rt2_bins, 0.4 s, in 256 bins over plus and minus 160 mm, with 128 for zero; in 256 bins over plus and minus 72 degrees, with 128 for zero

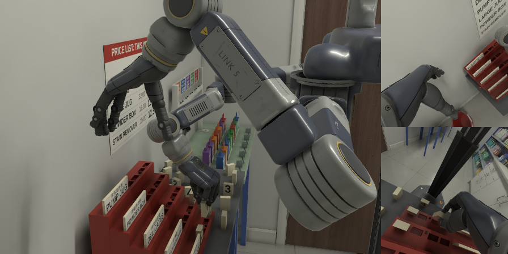R 366 98 115, 8 -12 -99, -99 -10 -7, 3, tips 15 35 124, 16 60 125, 6 45 64, -10 42 57, -22 41 52. L 373 420 411, 0 0 -100, -100 0 0, 96, tips 15 12 123, 21 -106 124, 4 -106 125, -13 -107 122, -28 -104 102. Base. Camera 44 961 610, 37 -88 -30, -92 -39 0

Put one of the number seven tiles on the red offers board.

0 127 135 102 128 128 135 255 128 128 128 128 128 128 128 128 128 128 128 128 128 128 128 128 127 128 128 128 128 0 128 128 128 128 128 128 128 128 128 128 128 128 128 128 128 128 128 128
